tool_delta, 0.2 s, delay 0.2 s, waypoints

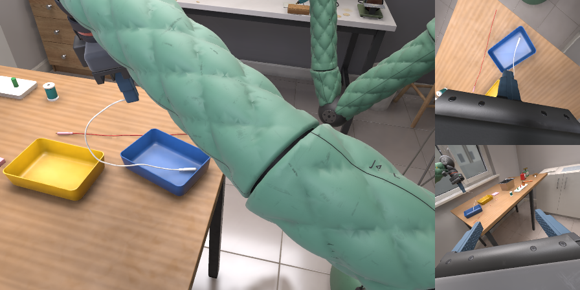R 159 280 1059, -85 19 -49, -49 4 87, 110. L -135 305 472, 15 97 19, 18 16 -97, 0. Camera 504, 2 66 75, 100 -3 0

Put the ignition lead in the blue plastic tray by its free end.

R500500500500500500500 L540499557480506546500
